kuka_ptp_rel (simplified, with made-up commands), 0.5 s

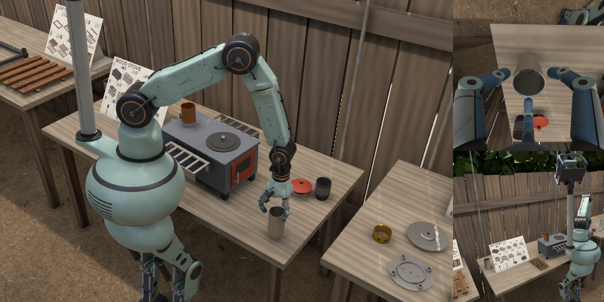R joints 63 51 109 15 19 -137, 195 -418 785, 0 0 -100, 49 87 0, 70, tips 0 -42 146, 38 22 147, -38 21 147. Torso joints 310. Base. Camera -877 -1004 1902, 65 49 -58, 60 -80 0

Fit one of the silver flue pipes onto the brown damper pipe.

PTP_REL {A1 -0.11, A2 2.06, A3 -0.95, A4 0.91, A5 -1.07, A6 -0.86}
GRIP(52.7)
SET_thumb({thumb_x 0.0, thumb_y 6.1, thumb_z 0.1})
SET_index({index_x -6.2, index_y -3.9, index_z 0.1})
SET_middle({middle_x 6.0, middle_y -4.0, middle_z 0.1})
